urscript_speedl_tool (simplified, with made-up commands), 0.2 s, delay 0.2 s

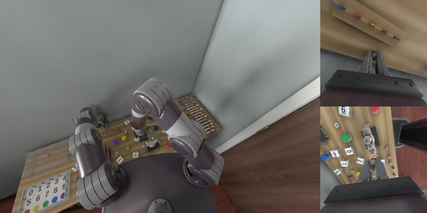R -104 692 263, 1 100 -1, 32 -1 -95, 19. L -489 880 445, 0 100 0, -84 0 -55, 16. Base. Camera 902, 0 79 61, 100 0 0

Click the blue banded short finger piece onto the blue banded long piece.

right: speedl(in_tool([0.000, 0.003, 0.007, 0.01, 0.00, -0.04]), a=5)
right: rq_move(255)
left: speedl(in_tool([0.001, -0.001, -0.001, 0.00, 0.00, 0.00]), a=5)
left: rq_move(255)
set_base([0.000, 0.000, 0.00])
